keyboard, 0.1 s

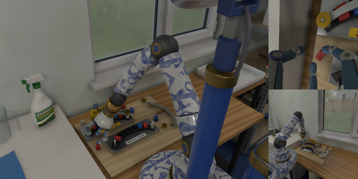R -177 825 835, -46 88 -9, 87 47 17, 46, tips 0 -31 146, 27 15 146, -27 15 146. Base. Camera 905, 1 55 83, 100 -1 0

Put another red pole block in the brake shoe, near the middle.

> f10 s4 x1
